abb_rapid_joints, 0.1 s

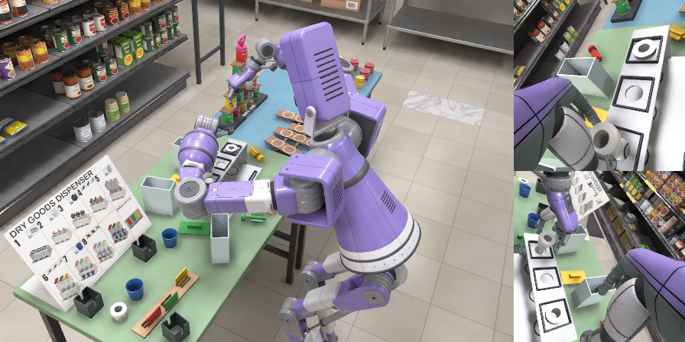R joints 124 66 -75 100 105 -73 -15, 518 -243 311, 0 0 -100, 64 77 0, 35, tips 15 12 124, 15 81 125, 6 44 74, -10 40 66. L joints 107 28 -74 102 67 -80 32, 516 3 179, -15 12 -98, -76 62 19, 26, tips 15 -18 124, 15 -73 125, 6 -45 63, -10 -42 56. Torso joints 390. Base. Camera -240 1123 1248, 34 -69 -63, -89 -46 3
T_ROB_R: MoveAbsJ [124.4,66.2,-75.5,100.1,105.4,-72.7,-15.3], vmax, fine, tool0;
T_ROB_R: g_MoveTo 34.8;
T_ROB_R: Set_thumb [14.7,12.4,124.2];
T_ROB_R: Set_index [15.4,80.7,125.2];
T_ROB_R: Set_middle [6.2,43.7,74.3];
T_ROB_R: Set_ring [-10.2,40.2,66.0];
T_ROB_L: MoveAbsJ [106.6,28.0,-74.0,101.8,67.2,-79.7,32.0], vmax, fine, tool0;
T_ROB_L: g_MoveTo 25.9;
T_ROB_L: Set_thumb [14.8,-18.1,124.2];
T_ROB_L: Set_index [15.0,-73.4,125.3];
T_ROB_L: Set_middle [6.4,-44.6,63.0];
T_ROB_L: Set_ring [-10.4,-42.4,55.7];
Set_torso [389.7];
Set_base [0.0,0.0,0.0];

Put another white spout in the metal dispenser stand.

T_ROB_R: MoveAbsJ [124.4,66.2,-75.4,100.2,105.4,-72.6,-15.2], vmax, fine, tool0;
T_ROB_R: g_MoveTo 34.6;
T_ROB_R: Set_thumb [14.8,11.9,124.2];
T_ROB_R: Set_index [15.4,80.2,125.2];
T_ROB_R: Set_middle [6.2,43.8,73.9];
T_ROB_R: Set_ring [-10.2,40.2,66.1];
T_ROB_L: MoveAbsJ [105.9,28.2,-74.2,101.9,66.6,-79.1,31.9], vmax, fine, tool0;
T_ROB_L: g_MoveTo 10.4;
T_ROB_L: Set_thumb [16.2,-32.6,122.2];
T_ROB_L: Set_index [17.0,-59.5,122.3];
T_ROB_L: Set_middle [6.4,-44.6,62.9];
T_ROB_L: Set_ring [-10.3,-42.1,56.3];
Set_base [-0.2,0.1,0.0];
